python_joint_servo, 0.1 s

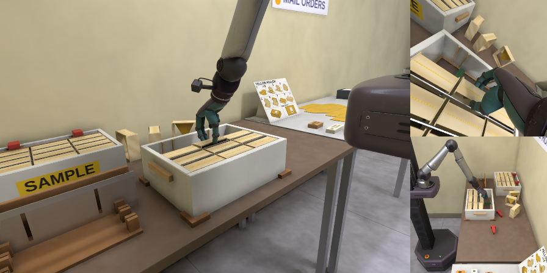R joints -7 49 -2 106 22 -5 -16, 565 50 909, -11 0 -99, 99 -2 -11, 35, tips 16 21 125, 24 71 126, 7 71 125, -10 43 56, -22 41 51. Torso joints 797. Base. Camera 20 496 1145, 75 -59 -31, -63 -78 -5
arm.servo_j([-0.114, 0.847, -0.034, 1.846, 0.392, -0.090, -0.283])
arm.gripper.move(0.035)
arm.move_thumb(0.016, 0.021, 0.125)
arm.move_index(0.024, 0.071, 0.126)
arm.move_middle(0.007, 0.071, 0.125)
arm.move_ring(-0.010, 0.043, 0.056)
arm.move_little(-0.022, 0.041, 0.051)
torso.move(0.797)
base.move(0.000, 0.000, 0.000)

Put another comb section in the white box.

arm.servo_j([-0.118, 0.838, -0.039, 1.847, 0.393, -0.082, -0.283])
arm.gripper.move(0.039)
arm.move_thumb(0.016, 0.018, 0.125)
arm.move_index(0.024, 0.074, 0.126)
arm.move_middle(0.007, 0.074, 0.125)
arm.move_little(-0.021, 0.041, 0.052)
